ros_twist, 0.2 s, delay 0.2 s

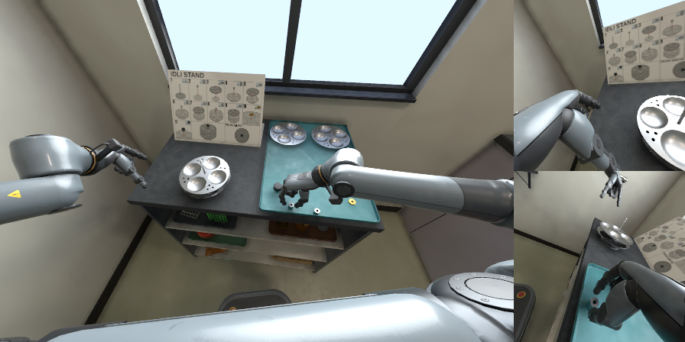R 408 -149 32, -12 6 -99, 49 87 -1, 13, tips 17 26 124, 25 67 125, 6 44 75, -13 40 67. L 494 313 148, 10 -29 -95, -92 -40 2, 71, tips 17 13 122, 29 -105 124, 6 -43 75, -13 -40 67. Base. Head -5 50. Camera 127 -7 546, 64 -6 -77, -9 -100 0

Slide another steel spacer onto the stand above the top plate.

right_twist: {linear: {x: 0.000, y: 0.001, z: -0.003}, angular: {x: 0.00, y: 0.00, z: 0.00}}
right_gripper: {position: 0.004}
right_thumb: {thumb_x: 0.000, thumb_y: 0.008, thumb_z: -0.007}
right_index: {index_x: -0.002, index_y: -0.012, index_z: -0.007}
right_middle: {middle_x: 0.000, middle_y: -0.001, middle_z: -0.007}
right_ring: {ring_x: 0.000, ring_y: 0.000, ring_z: -0.008}
left_twist: {linear: {x: 0.000, y: 0.000, z: 0.000}, angular: {x: 0.00, y: 0.00, z: 0.00}}
left_gripper: {position: 0.070}
left_thumb: {thumb_x: 0.000, thumb_y: 0.000, thumb_z: 0.000}
left_index: {index_x: 0.000, index_y: 0.000, index_z: 0.000}
left_middle: {middle_x: 0.000, middle_y: 0.000, middle_z: 0.000}
left_ring: {ring_x: 0.000, ring_y: 0.000, ring_z: 0.000}
cmd_vel: {linear: {x: 0.000, y: 0.000}, angular: {z: 0.00}}
head: {pan: 0.00, tilt: 0.00}
